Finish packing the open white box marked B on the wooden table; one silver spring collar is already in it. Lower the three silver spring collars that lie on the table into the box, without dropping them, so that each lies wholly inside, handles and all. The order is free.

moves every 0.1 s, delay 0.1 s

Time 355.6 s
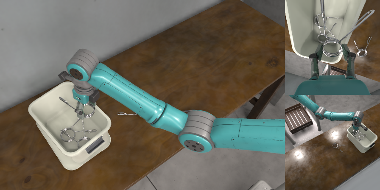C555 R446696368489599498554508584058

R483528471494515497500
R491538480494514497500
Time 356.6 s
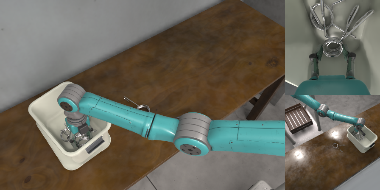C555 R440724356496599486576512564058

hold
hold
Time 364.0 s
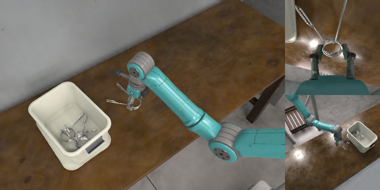C555 R487713395486599505557504582057

R465463487499510505500
R465466483499510505500
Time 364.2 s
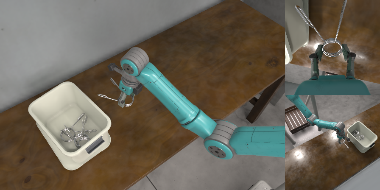C555 R481707394483598506561506579057

R465470478498510503500
R464476473497510501500
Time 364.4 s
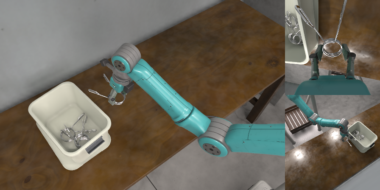C555 R473700390480598507567509574057

R465483467497509500500
R467490463497509499500
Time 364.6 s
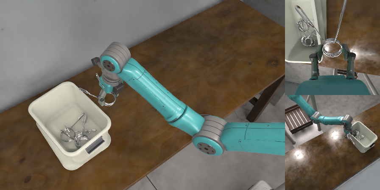C555 R463694383481598506574511566057

R470499461496510497500
R472507460495510496500
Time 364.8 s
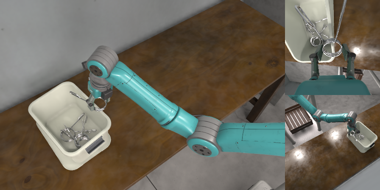C555 R457693376482598505577511562057

R475517462495511495500
R480525466495511495500
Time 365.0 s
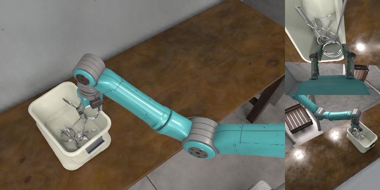C555 R451695367486599503582510556057

R486533473495509495500
R491536481496508495500
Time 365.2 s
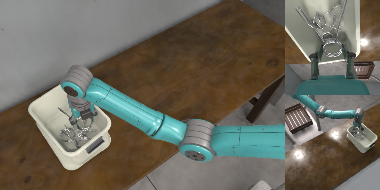C555 R446701360491600500587508548057

R496533489497506496500
R499526494497504497500
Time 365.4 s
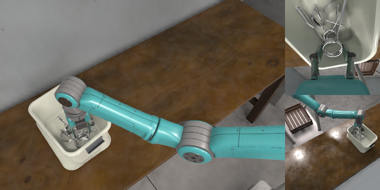C555 R443711355496600497591505541057

R501519497498503498500
R501514499499502499500
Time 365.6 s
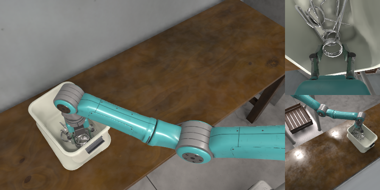C555 R443715354498600495592504539057

R501509500499501499500
R502504500
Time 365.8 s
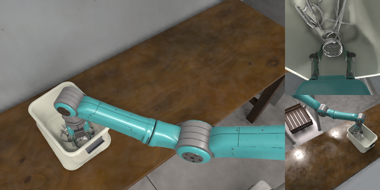C555 R443720353499600494593503537057

R502500500
hold
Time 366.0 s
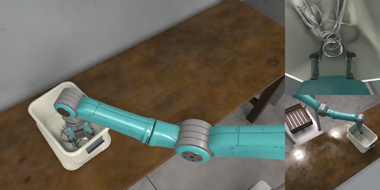C555 R443721353500600494593503537057

hold
R501499500500500500515
hold
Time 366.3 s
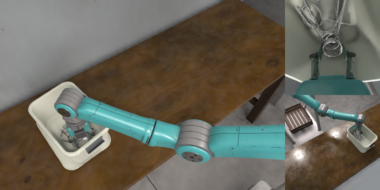C555 R443721354500600494593503537057

hold
hold
hold
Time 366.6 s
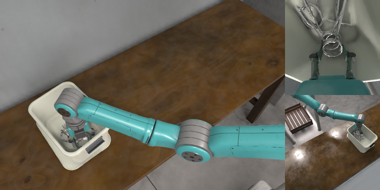C555 R443721354500600494593503537057

hold
hold
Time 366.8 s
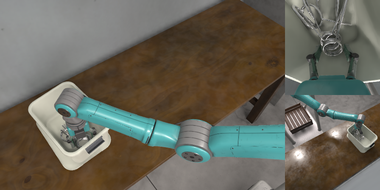C555 R443721354500600494593503537072

hold
hold
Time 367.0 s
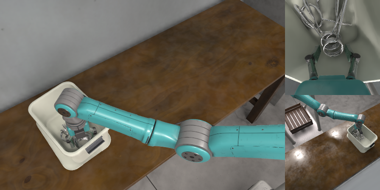C555 R443721354500600494593503537072

hold
R501491500500500501500
R501483500501500502500
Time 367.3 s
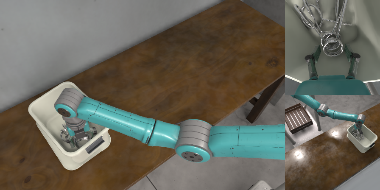C555 R443720354499600494593503537072

R501471500502500502500
R501460500502500503500
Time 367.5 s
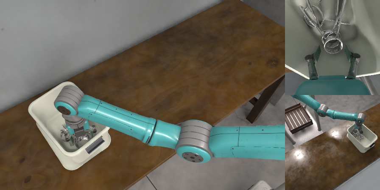C555 R443716354498600495593504537072

R501453500502500504500
R501453500502500504500
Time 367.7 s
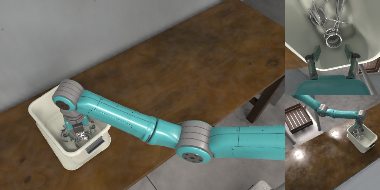C555 R443707354495600496593506537072

R501458499502500504500
R501466499502500503500
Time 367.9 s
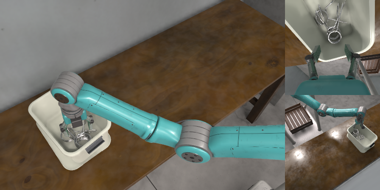C555 R443697354492600498592508537072

R501478500
R501486500501500501500
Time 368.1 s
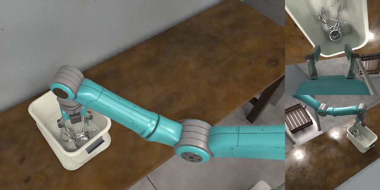C555 R443690354490599499592510537072

R502493500
hold
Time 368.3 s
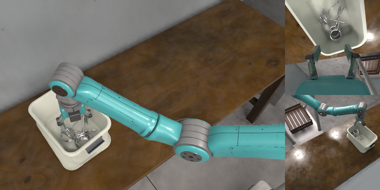C555 R443688354489599500592510537072

hold
hold
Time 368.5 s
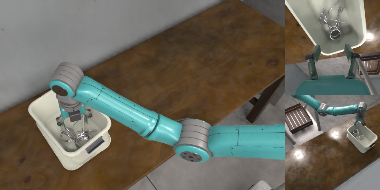C555 R443688354489599500592510537072

hold
hold
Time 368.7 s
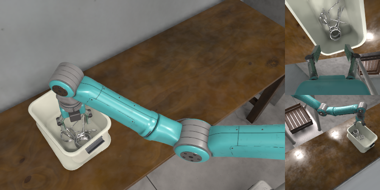C555 R443688354489599500592510537072

hold
hold
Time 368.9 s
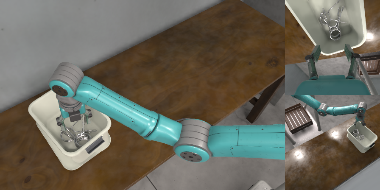C555 R443688354489599500592510537072

hold
hold
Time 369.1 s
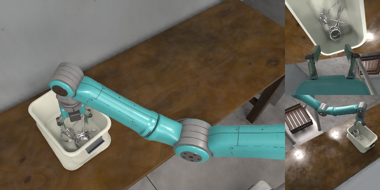C555 R443688354489599500592510537072

done
